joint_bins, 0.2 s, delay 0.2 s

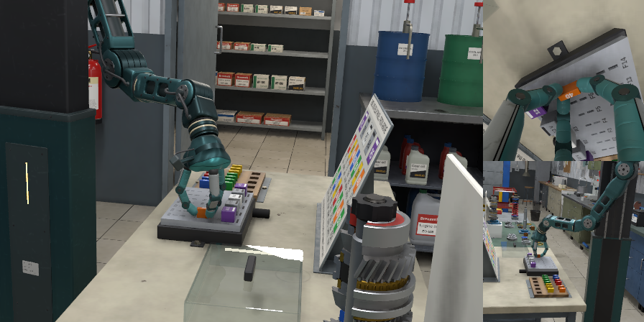R joints 116 23 68 -15 -51 -152, -156 -444 64, 1 -6 -100, 74 68 -3, 17, tips 0 -10 152, 24 14 151, -10 6 153. Torso joints 811. Base. Camera -1278 -896 480, 92 31 -25, 33 -94 5

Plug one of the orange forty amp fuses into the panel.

128 128 128 128 128 128 54 129 114 132 139 134 129 113 140 137 128 128 128 128
